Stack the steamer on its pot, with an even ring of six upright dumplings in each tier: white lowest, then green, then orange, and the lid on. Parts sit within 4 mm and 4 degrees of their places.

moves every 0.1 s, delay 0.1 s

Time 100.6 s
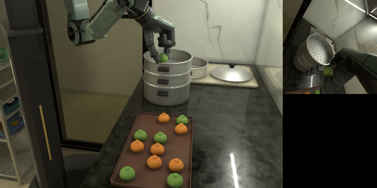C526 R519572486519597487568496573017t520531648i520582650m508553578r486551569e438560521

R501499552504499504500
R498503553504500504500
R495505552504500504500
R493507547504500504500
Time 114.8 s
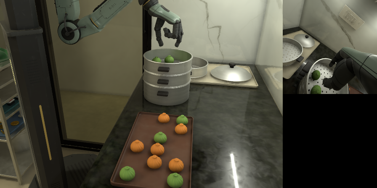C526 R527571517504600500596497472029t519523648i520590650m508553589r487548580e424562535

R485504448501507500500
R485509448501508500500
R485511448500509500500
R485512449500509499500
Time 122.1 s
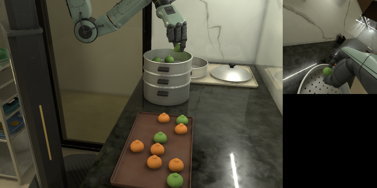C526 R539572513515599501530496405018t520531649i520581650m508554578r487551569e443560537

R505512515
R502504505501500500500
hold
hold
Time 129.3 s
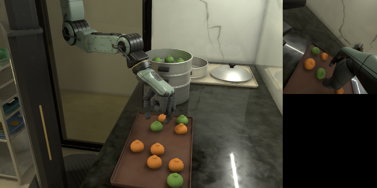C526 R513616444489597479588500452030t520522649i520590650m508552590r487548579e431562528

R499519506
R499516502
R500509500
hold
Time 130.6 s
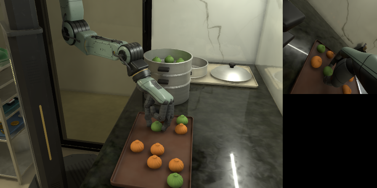C526 R513624446489597479588500452021t519528649i520584650m508552589r487548579e430562529

Rt501507499i501494499
R500496500m500500496r500500496
R500490500m500500496r500500497
R500481500i500494499m500500496r500500497
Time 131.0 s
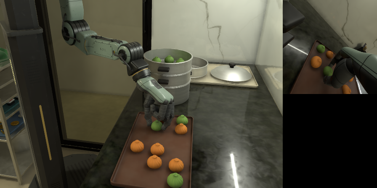C526 R513622446489597479588500452019t519530649i520583650m508552584r487548574e430562529

R500471501m500500496r500501497
R500461503500502500500
R500455508500505501500m500501497r500501498
R501454515501506501500
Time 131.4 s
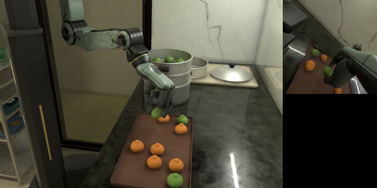C526 R513606447488597479586500449018t520530649i520582650m508552580r487549571e430562529

R501456521501506500500m500501498r500501498
R501459528500507500500
R500463533500508501500
R500468538501508501500t501506499r500501499
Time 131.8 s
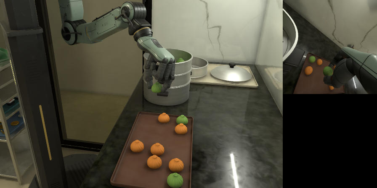C526 R513587459486597480580499440018t520530649i520582650m508553578r487550569e429562531

R501472541501508501500
R501476544501509501500
R501479546501509500500
R501483547501508500500
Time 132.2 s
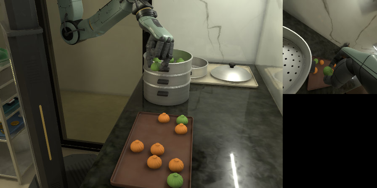C526 R513576478484597482572499430018t520531649i520582650m508553578r487551569e428562534

R500487548501507501500
R501491549501507501500
R501496549501507501500
R501503543501506501500
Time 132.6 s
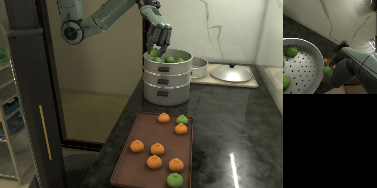C526 R513572500482597484563499423017t520531649i520582650m508553578r487551569e428562535

R501512533501504501500
R500513521
R500506509501501500500
hold
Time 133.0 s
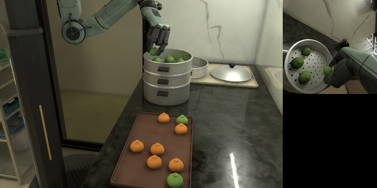C526 R513576510481597485560499420017t520531649i520582650m508553578r487551569e427562535

hold
hold
R500511500
R500522500
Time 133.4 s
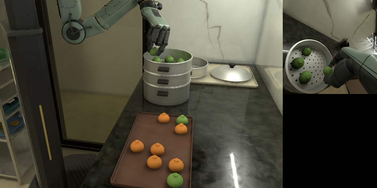C526 R513578510481597485560500420017t520531649i520582650m508553578r487551569e427562535

R500527499501500500500
R500527499
R500522500500500500500
R500514501
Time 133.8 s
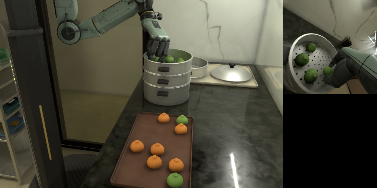C526 R513589509481597486560501420017t520531649i520582650m508553578r487551569e422562535

R500506501
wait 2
Rt500504499
Rt500501500i500499500
Rt500499500i500501500
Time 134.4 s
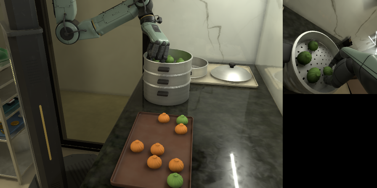C526 R513591510481597486560500420019t520530649i520583650m508553578r487551569e421562535

hold
Rt500499500i500501500
Rt500499500i500501500
Rt500497500i500503500
Rt500493500i500506500m500499503r500499503
Rt500494500m500500507r500499506
Rm500499508r500498508
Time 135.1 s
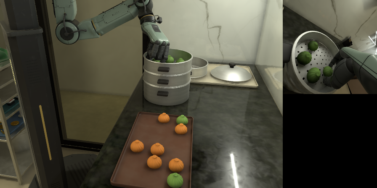C526 R513591510481597486560500420027t520524649i520589650m508552581r487550571e421562535

Rm500500507r500499506
Rm500500505r500499505
R500498500
R500489500
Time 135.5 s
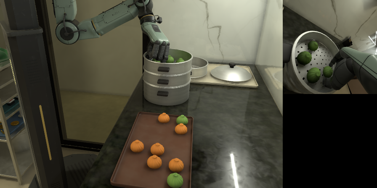C526 R513590510481597486560500420029t520523649i520590650m508552589r487549579e421562535

R500477499
R500465496
R501460490
R502473473
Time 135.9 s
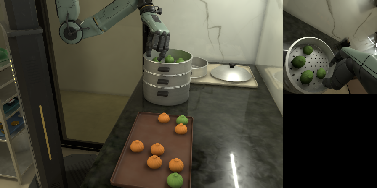C526 R513576508481597486560500420029t520523649i520590650m508552589r487549579e427562535

R503490456
R503501449
R503507448499499499500
R504510449
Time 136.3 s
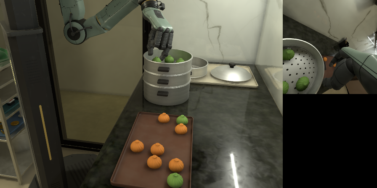C526 R515575487481597487561501420029t520523649i520590650m508552589r487549579e432562533

R504512450
R503513450
R503514449
R504515450499499499500
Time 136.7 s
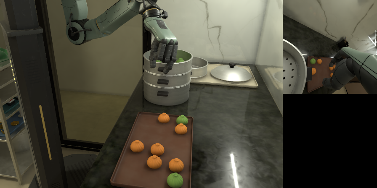C526 R516581464481597487561501421029t520523649i520590650m508552589r487549579e436561529

R504516451
R503517451
R503517451498500499500
R503518451
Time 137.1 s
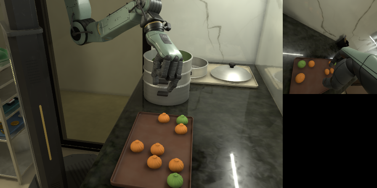C526 R518588442482597486561500421029t520523649i520590650m508552589r487549579e442560521

R503518451499499498500
R503518451
R503519452
R504519452
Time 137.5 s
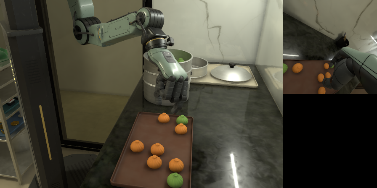C526 R519596420483598486562500422029t520523649i520590650m508552589r487549579e448556510

R504520452
R503520452498499499500
R503520454
R503519458
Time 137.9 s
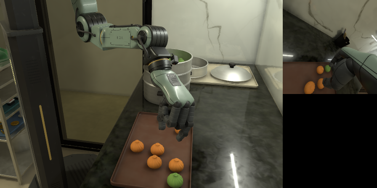C526 R521604399483597485563499422029t520523649i520590650m508552589r487549579e455549496

R503518462
R502517467
R502516473
R502515479
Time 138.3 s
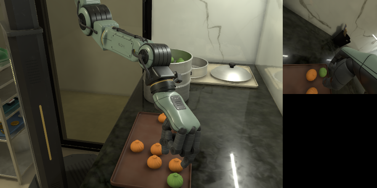C526 R522612384483597485563499422029t520523649i520590650m508552589r487549579e461539482

R501509489
hold
R500501501500500499500
hold
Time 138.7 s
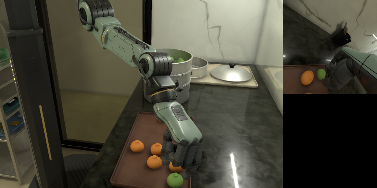C526 R523614381484598485563498422029t520523649i520590650m508552589r487549579e462536479

hold
R500513501
R500524501
R500523501
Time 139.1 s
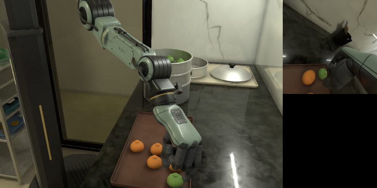C526 R522619381484598485563498422029t520523649i520590650m508552589r487549579e463535477

R501515500
R500508500
hold
hold
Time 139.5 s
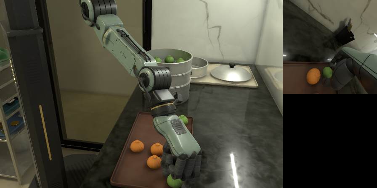C526 R523624381484598485563498422029t520523649i520590650m508552589r487549579e465532475

hold
Rt500502500i500499500
Rt500506500i500496500
Rt500509500i500492500
Rt500511500i501490500
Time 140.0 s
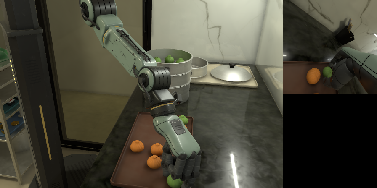C526 R523624381484598485563498422023t520528649i520587650m508552589r487549579e465532475

Rt500511500i501489500
Rt500502499i500498499
R500500501500499500500t500504498i500495498m500500497r500500497
Rm500500496
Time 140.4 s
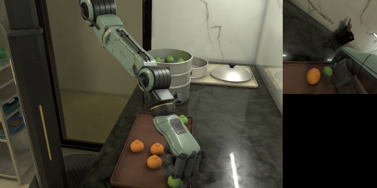C526 R523624381484598485563498422020t519529649i520584650m508552589r487549579e464532475

R500499500t501509498i501492499r500500496
R500493500m500500496r500500497
R500486501m500500496r500500497
R500480504t501508499m500500496r500500497
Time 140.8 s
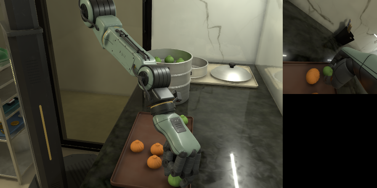C526 R523621381485598485563498423018t519531648i520583650m508552583r487549574e463534477

R500476508500499500500m500500496r500501497
R500476514500498500500
R500479523500496500500m500501497r500501498
R501482530500495500500
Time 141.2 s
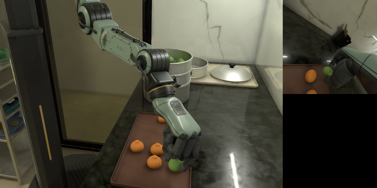C526 R523610388486598484566497425017t520532649i520583650m508553579r487550571e458543486

R501483534500495500500r500501498
R500482538501493500500
R500481542501491501500
R501479546500491501500
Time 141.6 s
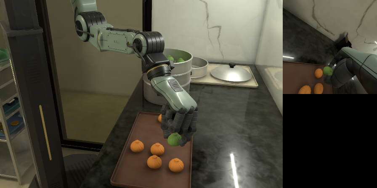C526 R523602404488598482574497432017t520532649i520583650m508553578r487551569e452552499

R501479548501490500500
R501480549501489500500
R500480549501489501500
R501480549501489501500
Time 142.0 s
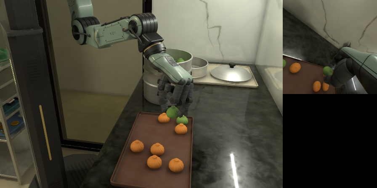C526 R523592426491597479583496445016t520532649i520582650m508553578r487551569e444557512

R501481549501488501500
R501482549502488501500
R501482549502488500500
R501482550501488500500
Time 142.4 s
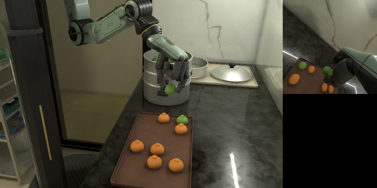C526 R523584448494597478592497461016t520532649i520582650m508553578r487551569e438560521

R501483550501489500500
R501484550501489501500
R501485551501489501500
R501487551501489500500
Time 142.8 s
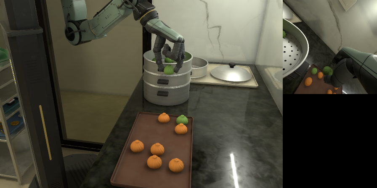C526 R523576470498597477597497477016t520532649i520582650m508553578r487551569e433562529

R501489551501490500500
R501492552502491500500
R501496549502492500500
R501506539501494501500
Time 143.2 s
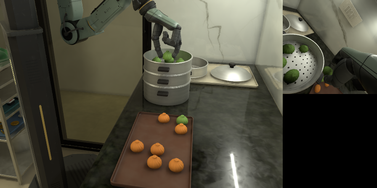C526 R524572492501597477600497491016t520532649i520582650m508553578r487551569e426562534

R501513527501495501500
R501510514
hold
hold
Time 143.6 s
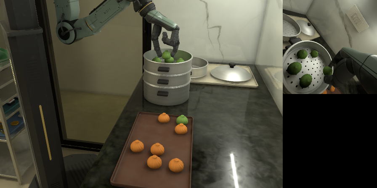C526 R524576500501598478600498495016t520532649i520582650m508553578r487551569e423562535

R500502500
R500511500
R500520500
R499525500500500499500
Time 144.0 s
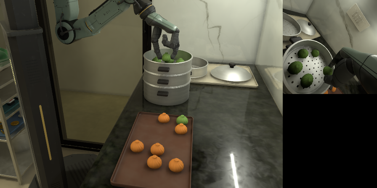C526 R524581500501598478600498495016t520532649i520582650m508553578r487551569e421562536

R499526500
R499521499
R499514500
R500507500
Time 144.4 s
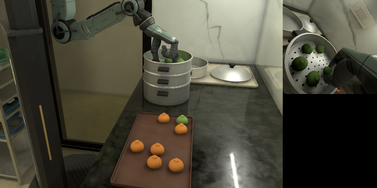C526 R523590499501598478600497495016t520532649i520582650m508553578r487551569e416562538

hold
hold
Rt501504499i500495499
Rt500501500i500498500
Rt500499500i500501500
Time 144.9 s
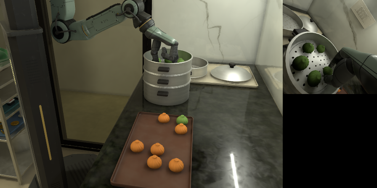C526 R524591499502598478600497495017t520532649i520582650m508553578r487551569e416562538

hold
Rt500499500i500501500
Rt500499500i500501500
Rt500497500i500503500
Rt500491500i500507500m500499503r500499503
Rt500492500m500499507r500499506
Rt500495500i500503500m500499508r500499507
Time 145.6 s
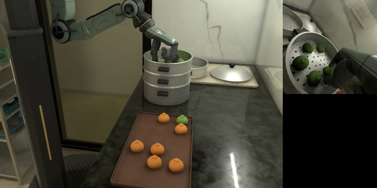C526 R524591499502598478600497495026t520525649i520589650m508553579r487550571e416562538

Rm500500507r500499506
Rm500500505r500499505
R500498500
R500488500
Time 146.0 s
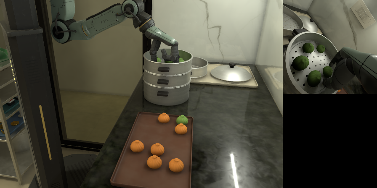C526 R523590499502598478600497495030t519522649i520590650m508552588r487549579e416562538

R500477499m500500501
R502467494500499500500
R504465487500497500500
R508478472501494500500
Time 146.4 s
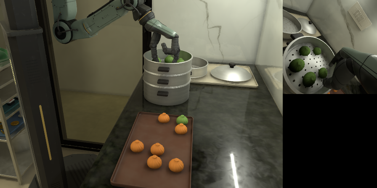C526 R524579498503598478600496496030t519522649i520590650m508552589r487549579e423562535

R512495458502490499500
R513507452502488499500
R513514452502487498500
R512521455502486497500
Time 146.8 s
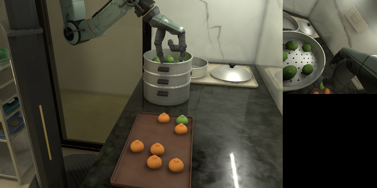C526 R529578480507598482599495512030t519522649i520590650m508552589r487549579e436561526

R511526458501485497500
R509531464501485498500
R508535469501486498500
R506539476501488498500
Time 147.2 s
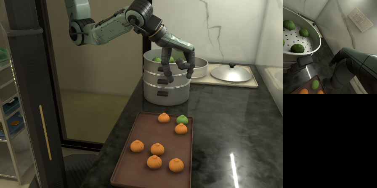C526 R534591462514598487593491535030t519522649i520590650m508552589r487549579e444558513

R504542483501489498500
R502541490501490498500
R501537494501492499500
R501525498500496499500
